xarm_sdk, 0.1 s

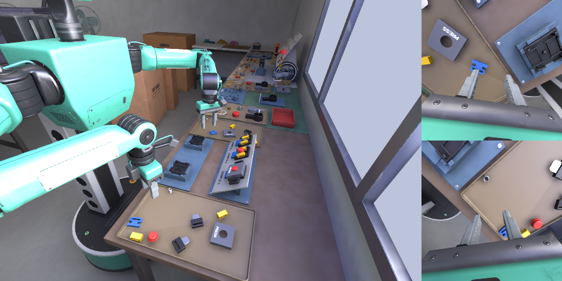R 443 -240 69, 0 0 -100, 88 -47 0, 41. L 489 202 66, 1 -1 -100, -70 -71 1, 48. Base. Camera 720 -558 521, -23 79 -57, 96 29 3
right.set_servo_cartesian([442.6, -239.8, 68.8, 179.9, -0.1, 62.0])
right.set_gripper_position(318)
left.set_servo_cartesian([489.4, 202.2, 65.7, 179.7, -0.8, -44.7])
left.set_gripper_position(372)
base.move(0.0, 0.0, 0.0)

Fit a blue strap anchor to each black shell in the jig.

right.set_servo_cartesian([437.9, -267.9, 66.1, 180.0, 0.0, 39.5])
left.set_servo_cartesian([494.1, 224.6, 59.9, 179.9, -0.3, -52.7])
base.move(0.0, 0.1, 0.0)
